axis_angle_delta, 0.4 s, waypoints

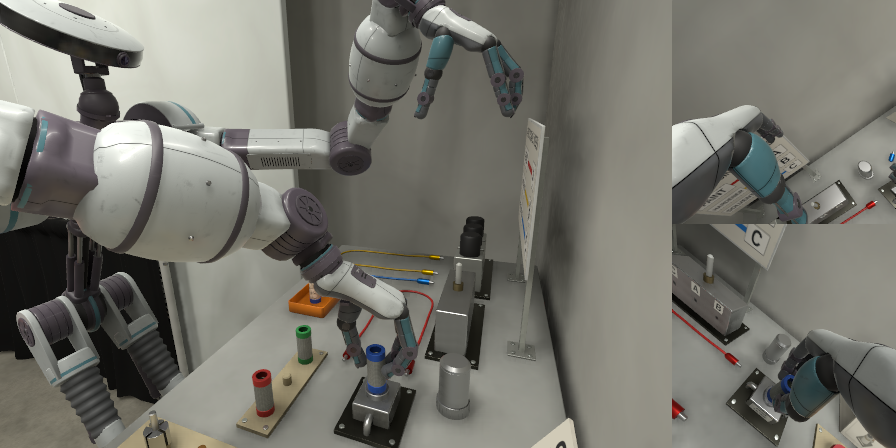R 746 -25 963, 0 0 -100, 97 24 0, 24, tips 22 35 153, 30 81 154, 6 79 154. L 819 204 1333, 0 0 -100, -100 0 0, 119, tips 22 14 152, 30 -130 154, 6 -130 154. Base. Camera 940 -489 1334, -46 84 -29, 88 47 -4

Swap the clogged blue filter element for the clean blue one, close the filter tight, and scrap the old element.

right position: 0.4 0.3 3.8; rotation: 0.02 -0.02 -1.00 1.1; gripper: 5.6; thumb: -0.1 -1.6 0.0; index: 0.0 1.7 0.0; middle: 0.0 1.8 0.0
left position: 0.0 0.0 0.0; middle: 0.0 0.0 0.0
base: 0.0 0.0 0.0
